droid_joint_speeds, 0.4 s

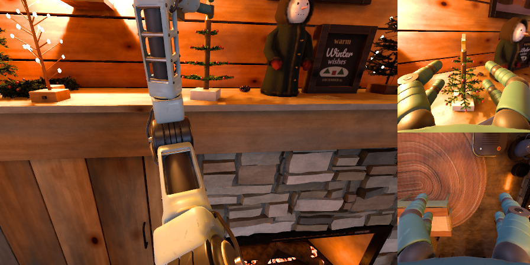R joints 142 80 -129 117 103 -98 -55, 369 -331 507, 0 -1 -100, 0 100 -1, 112, tips 19 -66 131, 19 66 131, -19 66 131, -19 -66 131. L joints 33 108 60 89 -150 104 -88, 58 672 1021, 35 94 0, 94 -35 0, 69, tips 18 43 131, 19 -43 131, -19 -43 131, -19 43 131. Torso joints 937. Base. Head 86 20. Camera 32 119 880, 7 93 -35, 100 -7 2

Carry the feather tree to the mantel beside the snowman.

[0.00, 0.00, 0.00, 0.00, 0.00, 0.00, 0.00, 0.00, 0.000, 0.000, 0.000, 0.000, 0.000, 0.000, 0.000, 0.000, 0.000, 0.000, 0.000, 0.000, -0.01, 0.02, 0.00, -0.02, 0.01, 0.00, 0.01, 0.38, 0.000, 0.000, 0.000, 0.000, 0.000, 0.000, 0.000, 0.000, 0.000, 0.000, 0.000, 0.000, 0.000, 0.000, 0.000, 0.000, 0.00, 0.00]
